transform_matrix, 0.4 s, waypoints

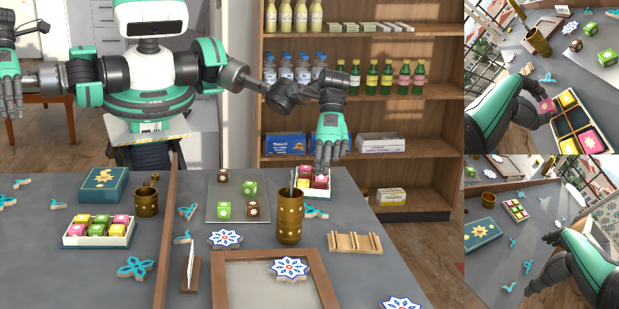R 445 -396 229, 0 0 -100, 100 0 0, 96, tips 15 -12 123, 21 106 124, 4 106 125, -13 107 122, -28 104 102. L 719 287 76, 1 0 -100, -86 51 -1, 26, tips 15 -25 124, 24 -65 125, 7 -67 125, -10 -43 56, -22 -42 51. Base. Camera 1724 -333 602, -86 33 -39, 35 93 0
right matrix: 0.000 1.000 -0.001 0.445 1.000 0.000 0.000 -0.396 0.000 -0.001 -1.000 0.229; gripper: 0.096; thumb: 0.015 -0.012 0.123; index: 0.021 0.106 0.124; middle: 0.004 0.106 0.125; ring: -0.013 0.107 0.122; little: -0.028 0.104 0.102
left matrix: -0.511 -0.860 0.006 0.719 -0.860 0.511 0.000 0.287 -0.003 -0.006 -1.000 0.076; gripper: 0.026; thumb: 0.015 -0.025 0.124; index: 0.024 -0.065 0.125; middle: 0.007 -0.067 0.125; ring: -0.010 -0.043 0.056; little: -0.022 -0.042 0.051
base: 0.000 0.000 0.000

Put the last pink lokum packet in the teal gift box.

left matrix: -0.453 -0.891 0.011 0.721 -0.891 0.453 -0.014 0.285 0.007 -0.016 -1.000 0.058; gripper: 0.011; thumb: 0.016 -0.034 0.122; index: 0.023 -0.059 0.124; middle: 0.006 -0.064 0.124; ring: -0.010 -0.043 0.055; little: -0.021 -0.041 0.051
